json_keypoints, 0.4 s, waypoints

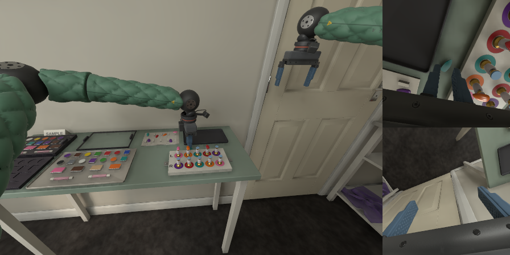R 801 -383 297, 0 0 -100, 0 100 0, 110. L 703 52 35, 0 0 -100, -97 -26 -1, 22. Camera 153 4 433, 87 6 -49, 7 -100 0
{"right": {"points": [801.3, -382.8, 416.5, 801.1, -447.7, 296.5, 801.1, -317.7, 296.6]}, "left": {"points": [702.0, 51.3, 155.0, 682.3, 46.2, 34.9, 722.8, 57.2, 35.1]}}

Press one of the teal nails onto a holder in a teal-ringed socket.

{"right": {"points": [801.7, -382.9, 416.5, 801.4, -447.7, 296.4, 801.4, -317.7, 296.6]}, "left": {"points": [702.1, 51.1, 158.3, 681.9, 54.6, 38.2, 723.4, 48.0, 38.3]}}
